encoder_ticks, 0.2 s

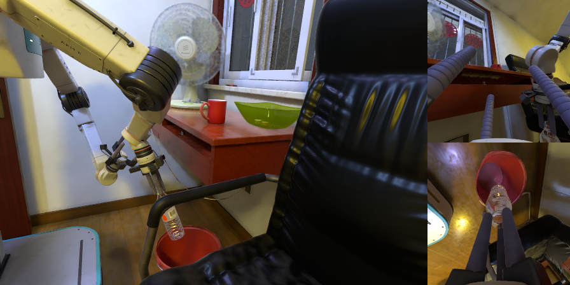R joints 61 19 65 96 11 89 -48, 475 -42 518, 31 -18 -93, 84 52 18, 23. L joints 22 34 84 58 114 -152 57, 407 194 664, 45 -42 79, -69 -72 1, 110. Torso joints 670. Camera 266 -842 947, 46 85 -26, 88 -47 6
2745,2268,2791,3138,2168,3061,1501,23,2299,2437,3006,2710,3348,320,2693,110,670

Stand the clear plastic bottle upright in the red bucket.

2750,2270,2791,3147,2170,3067,1501,18,2307,2446,2995,2728,3344,330,2676,110,647
